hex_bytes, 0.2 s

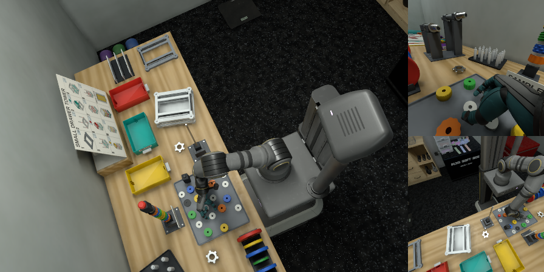R -204 1487 222, 47 78 -41, -66 0 -75, 25, tips 13 13 104, 13 65 105, 5 36 62. Base. Camera 2268, -15 92 37, 99 16 0

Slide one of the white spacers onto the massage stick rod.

7DB84986C800800800B0A800800800800800800800800800800800800
